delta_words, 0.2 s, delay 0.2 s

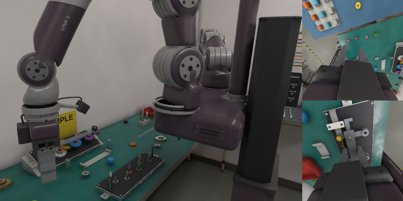R 306 398 1331, 0 100 0, 85 1 -52, 31. L -218 273 426, 0 100 0, -53 0 85, 39. Base. Camera 450, 1 24 97, 100 -4 0

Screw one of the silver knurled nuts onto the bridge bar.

R left 14 up 44 near 18 ccw 4 L down 23 away 59 ccw 7 B500500500
